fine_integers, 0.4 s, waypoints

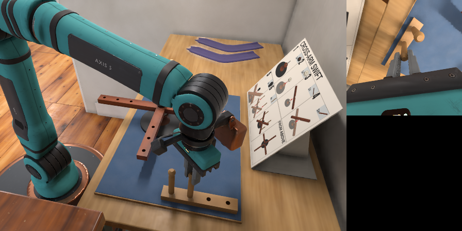R 629 -251 116, 0 0 -100, -61 79 0, 17. Camera 597 -616 609, -4 77 -64, 100 7 2
62858,-25116,11627,10143,-29729,53,1740

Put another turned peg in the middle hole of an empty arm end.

61776,-23868,17328,10145,-29729,51,940
